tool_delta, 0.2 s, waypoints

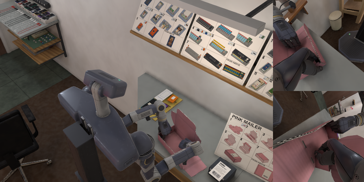R 262 1524 1055, 35 90 28, -72 7 69, 0, tips 27 54 117, 18 60 125, 4 51 121, -12 55 122, -27 56 109. L 97 1515 1174, -17 97 18, -49 -25 84, 0, tips 15 -37 126, 17 -55 122, 7 -44 57, -10 -43 56, -22 -42 51. Base. Camera 1545, -3 68 73, 100 5 0

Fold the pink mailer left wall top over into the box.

R507502510500502499500t495522485i502475489m500498499r500500500l501500500 L503500513500502501500t503475490i501508497m500500506r500500500l500500500 B500500500
